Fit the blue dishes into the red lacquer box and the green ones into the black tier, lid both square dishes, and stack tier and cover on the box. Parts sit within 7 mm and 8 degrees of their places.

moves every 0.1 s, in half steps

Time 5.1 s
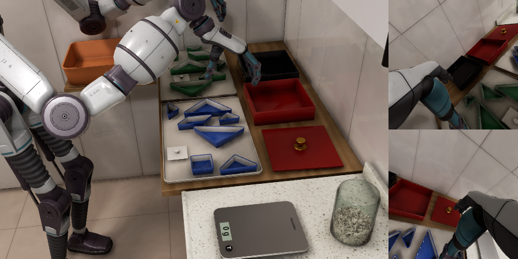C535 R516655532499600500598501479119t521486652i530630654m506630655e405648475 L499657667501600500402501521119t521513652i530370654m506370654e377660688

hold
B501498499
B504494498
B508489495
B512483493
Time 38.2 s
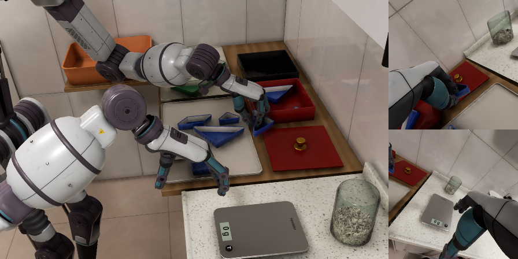C535 R485665425500600500599500490119t521486652i530630654m506630655e363653380 L533691524517598499403517516000t521450653i533433655m509432654e415670604

L517500552496566501500
L519498551494566501500
L519500551494564503500
L519498551496562503500
L521496551496560503500e550408562
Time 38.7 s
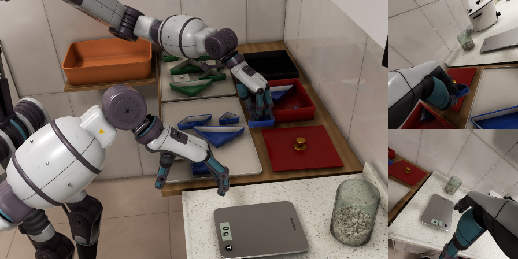C535 R485665425500600500599500490119t521486652i530630654m506630655e363653380 L537691535514599491425517564000t521450653i533433655m509432654e426644634

L521496549496558503500e544434533
L521498549496560503500e542460507
L523496549496562503500
L523498549496564503500
L523498549498566502500
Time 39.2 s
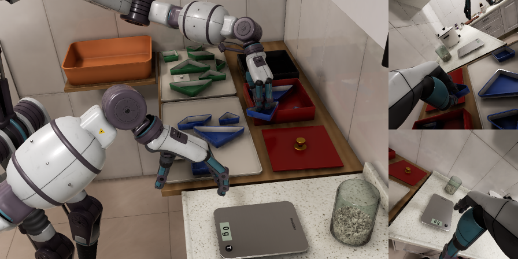C535 R485665425500600500599500490119t521486652i530630654m506630655e363653380 L542691548506599484475517595000t521450653i533433655m509432654e438634635

L523498549498568502500
L523496547500566502500t502478492i498512495
L520498545501566504500
L521496547503566504500
L520496543502562502500e587458431
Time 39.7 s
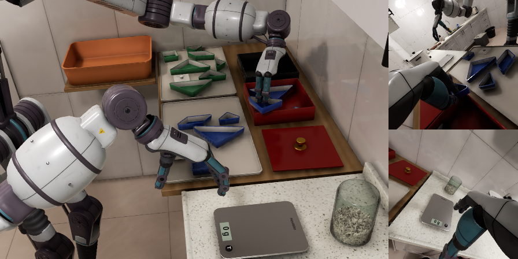C535 R485665425500600500599500490119t521486652i530630654m506630655e363653380 L547691560495598483534518592000t521450653i534433654m509432654e457631619

L519496539502556502500e578454437
L514496532502544502500
L508498521503530504500
L504496511504516501500
L503496506504506501500
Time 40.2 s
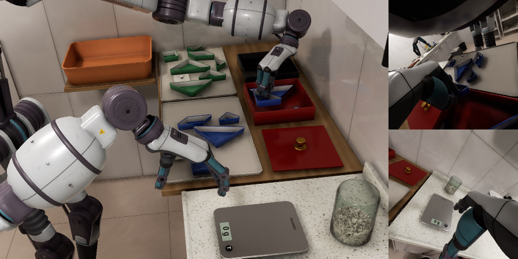C535 R485665425500600500599500490119t521486652i530630654m506630655e363653380 L550690567490598486563517575000t521450653i534433654m509432654e469623607

L501498504502502502500
hold
hold
L500512500500496500500
L498528502498492500500
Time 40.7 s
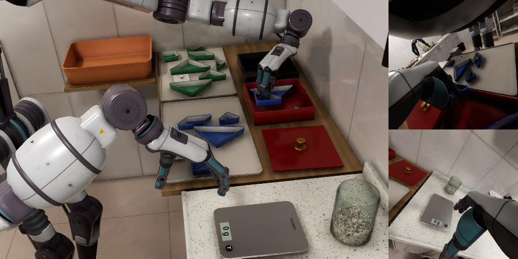C535 R485665425500600500599500490119t521486652i530630654m506630655e363653380 L550690567489599487564517575000t521450653i534433654m509432654e470623606

L496544503496492501500
L498552500
L497552496
L497546494
L495536495
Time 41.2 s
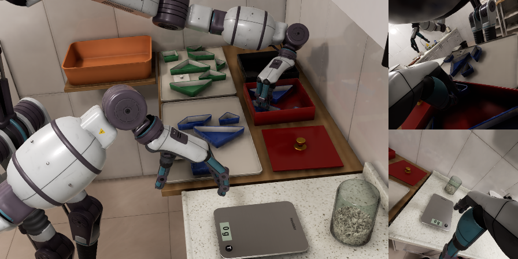C535 R485665425500600500599500490119t521486652i530630654m506630655e363653380 L549703567489598484560519577000t521450653i534433654m509432654e470627602

L497526494
L498512498
hold
hold
Lt501489496i499506498m500505498
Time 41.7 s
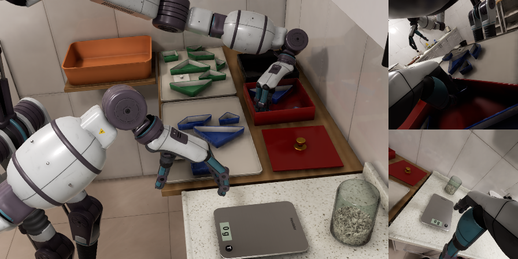C535 R485665425500600500599500490119t521486652i530630654m506630655e363653380 L549707566489598485560519577000t520450653i534433654m509432654e470628600

Lt501500500i500501500m500501500
Lt500501500i500499500m500499500
hold
Lt500500499i500499500m500499500
Li500499500m500499500
Lt500504500i500495500m500495500
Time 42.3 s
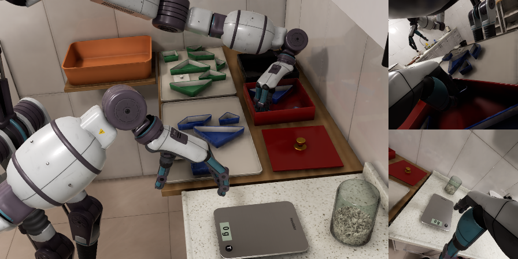C535 R485665425500600500599500490119t521486652i530630654m506630655e363653380 L549707566489598485561519577002t520453653i534431655m509430654e470628600

L500500500t501509500i500492500m500492500
hold
Lt501505500m500497500
hold
hold
L500490500
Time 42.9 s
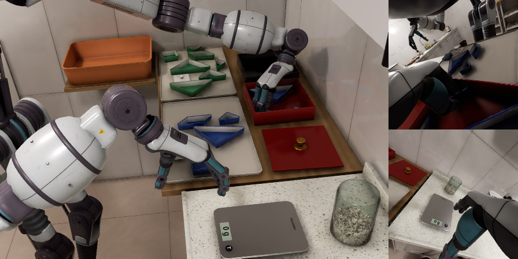C535 R485665425500600500599500490119t521486652i530630654m506630655e363653380 L549707566489598485561519577018t521462653i534423655m509423654e470628600

L500474500
L500454502
L500442500
L500448498500498500500e492486532
L495470497500496500500
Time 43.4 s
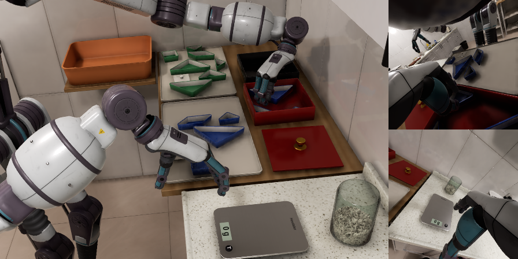C535 R485665425500600500599500490119t521486652i530630654m506630655e363653380 L549697566490598485561518578018t521462653i534423655m509423654e468626607

L488490488502488500500
L477498474506476497500
L464500458509462494500
L449500444513448494500
L439498434515440493500
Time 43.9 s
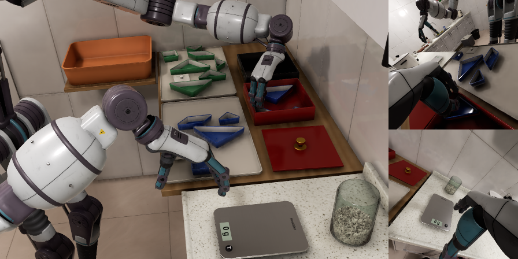C535 R485665425500600500599500490119t521486652i530630654m506630655e363654380 L542695558496600492538509592018t521462653i534423655m509423654e455630622

L436498428515436495500
L438500426516434497500
L440506423516434499500
L440510423514434499500e457516520
L440516425515436503500e462540495
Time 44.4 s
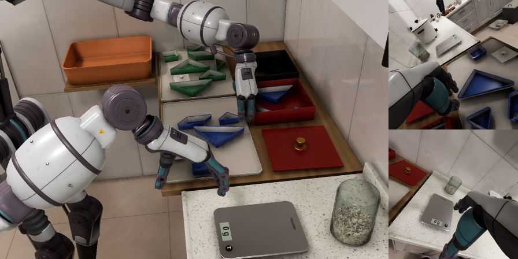C535 R485665425500600500599500490119t521486652i530630654m506630655e363653380 L527695542499600507486493599018t521462653i534423655m509423654e440631635

L445518431513438506500e474548478
L452520437513444506500
L465518451511456504500
L478512465507472503500
L489506482504484501500
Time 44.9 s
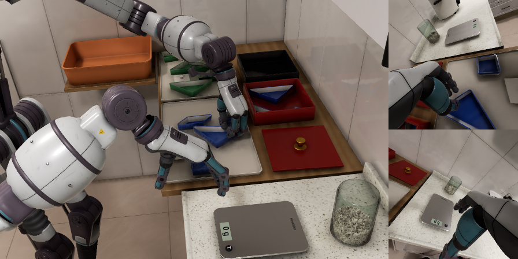C535 R485665425500600500599500490119t521486652i530630654m506630655e363653380 L514700527488598516441480578018t521462653i534423655m509423654e436642629

L495504493
L498502500
hold
hold
L498518500t500496500i500504500m500503500
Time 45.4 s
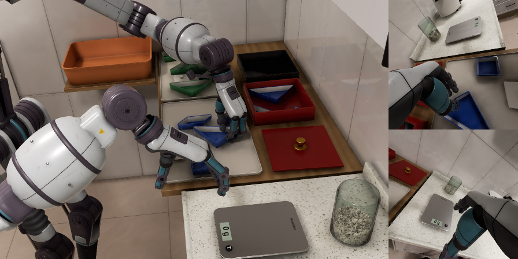C535 R485665425500600500599500490119t521486652i530630654m506630655e363653380 L513701526487598516439479577018t521462653i534423655m509423654e436643628

L496534501498502498500t500495500i500506500m500505500
L496536501t500495500i500506500
L498522502t500496500i500506500m500505500
L500510500t500496500i500506500m500505500
Lt500496500i500501499m500505500
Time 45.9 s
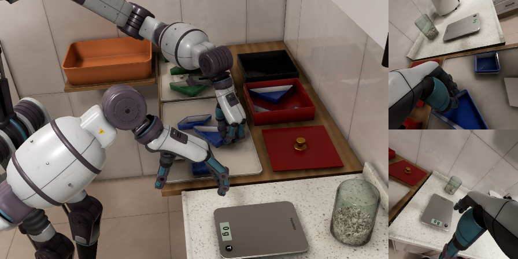C535 R485665425500600500599500490119t521486652i530630654m506630655e363653380 L512707526488598515440481577004t522455653i534431655m509430654e434644628

L500502500t500496500m500505500
Lt500499500i499503500m500500499
Lt500493497i499506499m500502498
Lt501486495i498510498m499506497
L500500500t502482493i498510496m499508496
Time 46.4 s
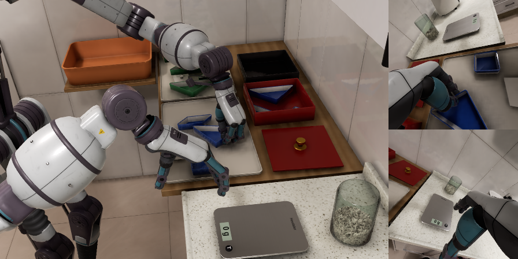C535 R485665425500600500599500490119t521486652i530630654m506630655e363653380 L512707526488598515440481577000t522453653i534434655m509433654e434644628

hold
L500498500t502482494i498510496m499507497
L500492500
L500476500
L500456500
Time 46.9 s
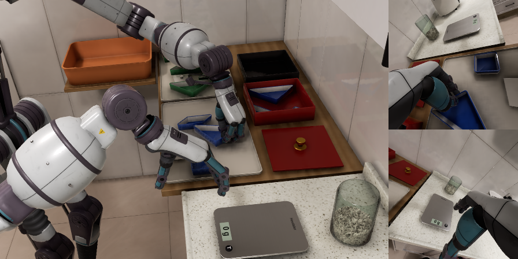C535 R485665425500600500599500490119t521486652i530630654m506630655e363653380 L512706526488598515440481577000t521452653i534434655m508433654e434644629

L502432502500502500500
L507420507502506502500
L524426520502516502500
L545442535500528502500
L569468555500544502500
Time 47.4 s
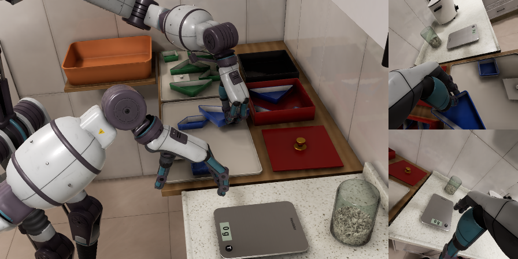C535 R485665425500600500599500490119t521486652i530630654m506630655e363653380 L517688530490598517449480584000t521452653i534435655m508433654e440635632

L586488570500558502500
L596500580500564500500
L598500582500566500500
L598498580500568500500
L598498580502568500500
